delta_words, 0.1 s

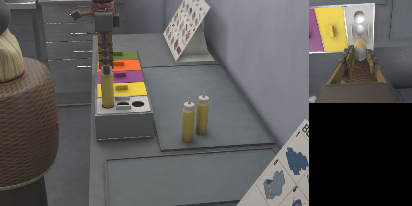R -148 501 1190, 1 100 0, 12 0 -99, 32. Base. Camera 749, 0 47 88, 100 -1 0

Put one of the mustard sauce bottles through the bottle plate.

R down 37 tipaway 0 close 5 B500500500
